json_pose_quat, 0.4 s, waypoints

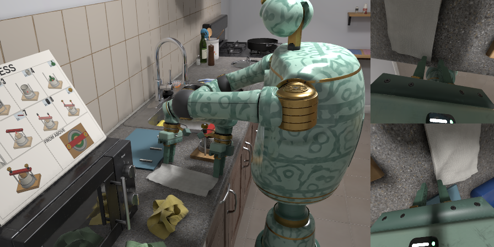R 483 -108 24, 8 25 -96, 32 91 26, 26. L 272 -34 24, 9 25 -96, -31 -92 -26, 29. Base. Camera 128 1126 726, 20 -90 -39, -98 -21 -4
{"right": {"position": [0.483, -0.108, 0.024], "rotation": [0.020, 0.164, 0.977, 0.132], "gripper": 0.026}, "left": {"position": [0.272, -0.034, 0.024], "rotation": [0.130, -0.978, 0.160, -0.026], "gripper": 0.029}, "base": [0.000, 0.000, 0.000]}

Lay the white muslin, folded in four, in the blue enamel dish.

{"right": {"position": [0.485, -0.129, 0.077], "rotation": [0.011, 0.228, 0.972, 0.052], "gripper": 0.035}, "left": {"position": [0.281, -0.037, 0.056], "rotation": [0.077, -0.963, 0.258, -0.023], "gripper": 0.039}}
